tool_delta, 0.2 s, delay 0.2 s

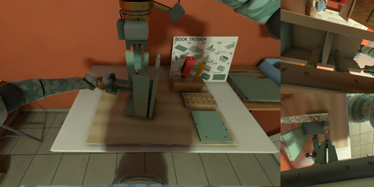R -8 191 280, 0 100 0, 0 0 -100, 6. L -51 377 363, 99 -1 -15, -1 -100 -1, 35. Base. Head 0 50. Camera 555, 0 77 64, 100 0 0

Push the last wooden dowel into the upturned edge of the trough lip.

R499499502500500500494 L500500500 B500500500
